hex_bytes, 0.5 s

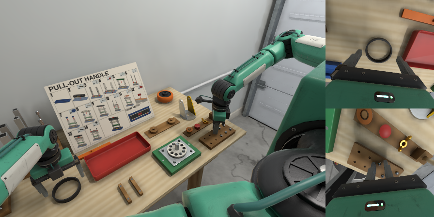R 232 564 624, 0 100 1, 19 -1 98, 24. L -346 551 353, 1 100 1, 80 -1 60, 106. Base. Camera 598, -1 58 82, 100 2 0

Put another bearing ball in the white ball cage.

7FE80582D8017F7800FFF80080080080080080009C800800800
